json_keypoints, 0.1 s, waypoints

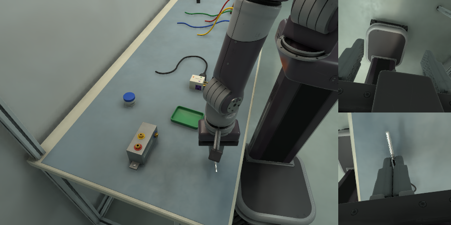R 289 -388 883, 0 5 -100, 10 -99 -5, 6. L 449 -16 959, 0 0 -100, 0 -100 0, 94. Camera 630 -448 1420, -66 -13 -74, -16 99 -3
{"right": {"points": [288.8, -394.1, 1002.5, 287.5, -375.2, 883.3, 290.2, -400.9, 882.0]}, "left": {"points": [449.4, -16.7, 1078.9, 449.1, -73.4, 958.8, 449.1, 40.6, 959.0]}}

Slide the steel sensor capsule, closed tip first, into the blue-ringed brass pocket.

{"right": {"points": [280.7, -394.4, 1012.2, 283.9, -375.1, 893.4, 280.9, -394.8, 891.8]}, "left": {"points": [449.7, -16.7, 1078.8, 449.6, -73.5, 958.7, 449.5, 40.5, 958.8]}}
